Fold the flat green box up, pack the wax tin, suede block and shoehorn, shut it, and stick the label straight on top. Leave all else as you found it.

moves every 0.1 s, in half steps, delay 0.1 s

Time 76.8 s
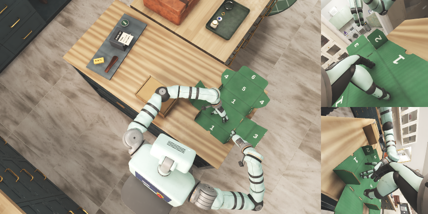C574 R598832299525588541432486572030t513516605i517559605m504559605e617840212 L581859334494599484420504560080t513507604i517415606m503414605e494814358

R476534496508502490500t500503500i500499500m500499500
R488540499t500505499i500498499m500498499 Lm499502501
R497536499t501513497i500494498m500496499
R500518500t500501500i500503500m500501500
hold
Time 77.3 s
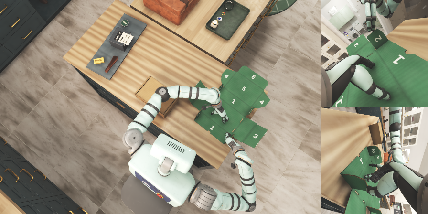C574 R593841298531584545432486572014t513526603i517551604m504554604e611851209 L581859334494599485420504560080t513507604i517415606m503414605e494814358

R501500502t499494502
Ri500502501
R500506500t500503501i500497501m500496501
R500520500t500505500m500496500
R501532502t500505500i500495500m500495500e476536496
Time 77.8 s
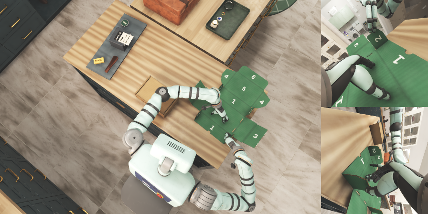C574 R593843298531584545432486572018t513524605i517555606m504554606e609853208 L581859334494599485420504560080t513507604i517415606m503414605e494814358

R501538502t500506499i500496499m500498499e472540495
R498532501t500501500i500498500m500499500
R498516501500500500500
Rt500499500
Lm499503501
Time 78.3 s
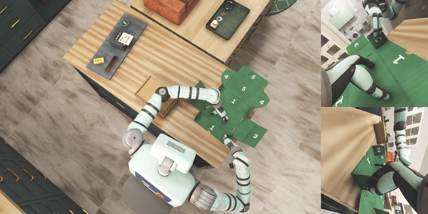C574 R593850299531584545432486572013t513527604i517552606m504552605e605859207 L581859334494599485420504560080t513507604i517415606m503414605e494814358

Rt500504500i500495500m500496500
Ri500494500m500495500
Rt500504500i500493500m500495500
Rt500505500i500493499m500495500
Rm500495500 Lm499503502
Rt500502500m500497500
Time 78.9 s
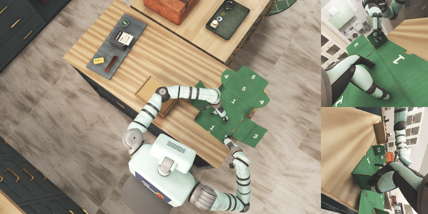C574 R593850298531584545432486572001t513531605i518544606m504546606e605859207 L581859334493599485420504560080t513507604i517415606m503414605e494814358

Rt501506497i500495498m500499498
Rt501514494i499491496m500497497
Rt502519492i499488495m500495497
hold
R504496505497498503500
R511488515487496515500
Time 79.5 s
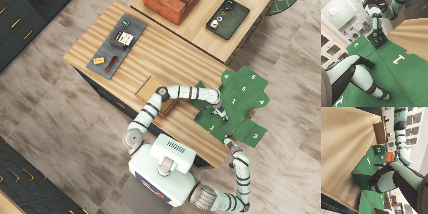C574 R593850299530584545432486572000t513533604i519542605m504545605e605859208 L581859334494599485420504560080t513507604i517415606m503414605e494814358

R519484522479494521500
R524486529478494523500 Lm499504502
R525488530476494524500
R526492532476494524500
R526498532478494523500e518472549 Lm501504501
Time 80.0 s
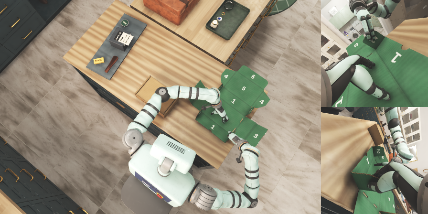C574 R597847304510596528431487571000t514533604i519542605m504545605e615845218 L581859334494599485420504559080t512507604i517415606m502414605e494814358

R525502530482494519500e510482546
R525508530487496515500e506488541
R522514529491496509500e501494535
R521518528494498505500i497488494m500494497e496502530
R520522524495498504500
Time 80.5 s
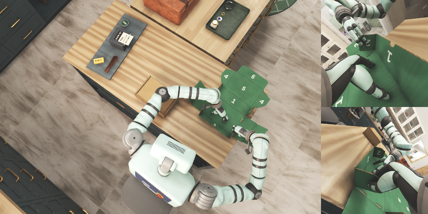C574 R602847310494599514429486569000t514534604i519543605m503546605e617841227 L581859334494599485420504559080t512507604i517415606m503414605e494814358

R517528523495498502500
R514530522496498502500
R511528515497498503500 Lt500495501m501505502
R505518506498498501500
Rm501493496
